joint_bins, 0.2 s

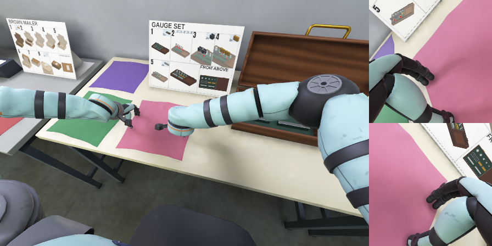R joints 102 10 -101 86 -149 82 -94, 471 117 17, 0 0 -100, 100 4 0, 55, tips 13 5 104, 18 73 105, 3 73 105. L joints 73 90 -95 121 46 -48 95, 462 348 17, 0 0 -100, -100 -4 0, 56, tips 13 -5 105, 17 -74 106, 3 -74 105. Torso joints 238. Base. Head 14 46. Camera 139 22 514, 57 17 -80, 25 -97 -3

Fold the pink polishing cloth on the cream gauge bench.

128 128 128 128 128 128 128 174 128 128 128 128 128 128 128 128 128 128 128 128 128 128 128 128 177 128 128 128 128 128 128 128 128 128 128 128 128 128 128 128
